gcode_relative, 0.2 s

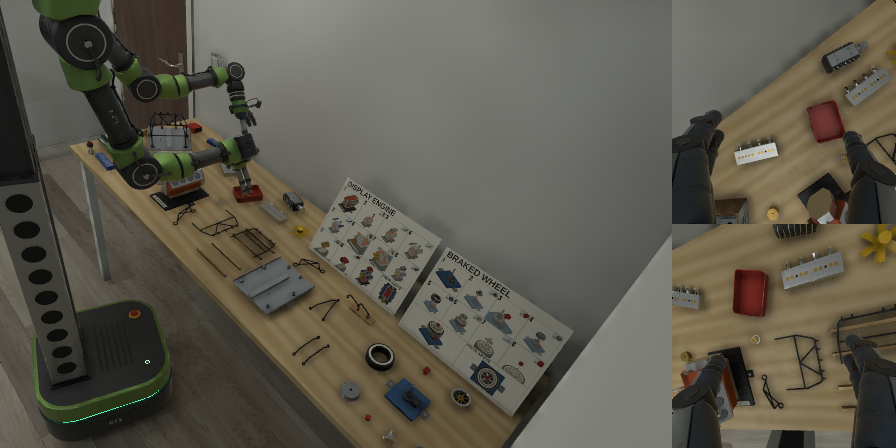R 546 -4 188, 17 22 -96, 15 -97 -20, 126, tips 0 -75 146, 12 74 147, -12 74 147. L 676 229 240, 37 -6 -93, -43 -90 -11, 126, tips 0 75 145, 12 -74 147, -12 -74 147. Base. Camera 21 -1406 1153, 46 65 -60, 87 -47 16

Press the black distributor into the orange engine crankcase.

T2 M100 (thumb) 0.0 -1.0 0.0
T2 M100 (index) 0.0 1.0 0.0
T2 M100 (middle) 0.0 1.0 0.0
